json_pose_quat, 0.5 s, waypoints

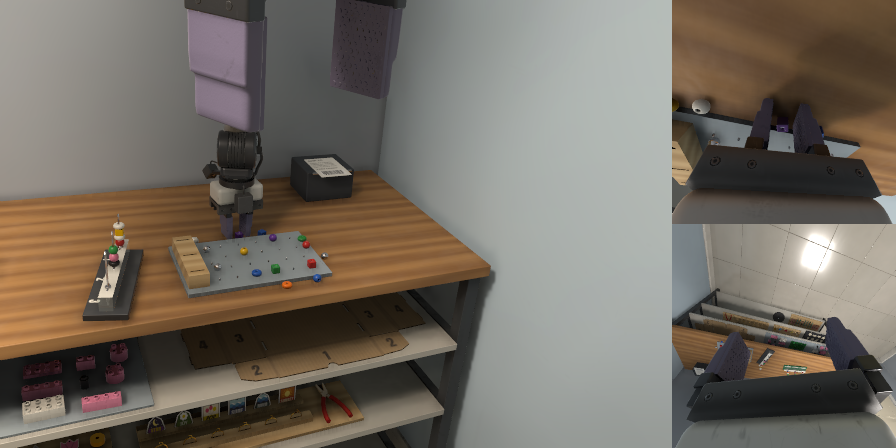R 632 -125 528, 0 0 -100, 0 -100 0, 94. L -6 440 16, 0 0 -100, 37 93 0, 28. Base. Camera 855 -385 610, -54 73 -43, 78 62 8
{"right": {"position": [0.632, -0.125, 0.528], "rotation": [0.000, 1.000, 0.000, 0.000], "gripper": 0.094}, "left": {"position": [-0.006, 0.440, 0.016], "rotation": [0.000, -0.186, -0.983, 0.001], "gripper": 0.028}, "base": [0.000, 0.000, 0.000]}

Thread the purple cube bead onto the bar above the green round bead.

{"left": {"position": [-0.007, 0.440, 0.016], "rotation": [0.001, -0.186, -0.983, 0.001], "gripper": 0.000}}
